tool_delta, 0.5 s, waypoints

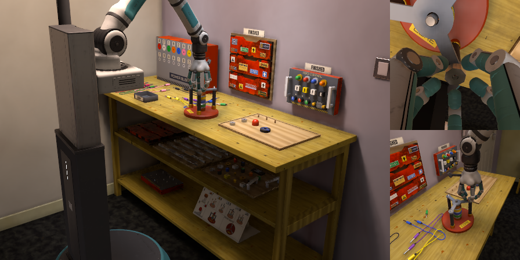R 28 540 2081, 1 100 0, 9 0 -100, 38, tips 0 -27 146, 26 -9 147, 16 22 147, -16 22 147, -26 -8 147. Base. Camera 704, 0 35 94, 100 -1 0

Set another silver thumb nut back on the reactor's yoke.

R542517471500500453499t500500500i501500499m500500500r500500500l500500500 B500500500
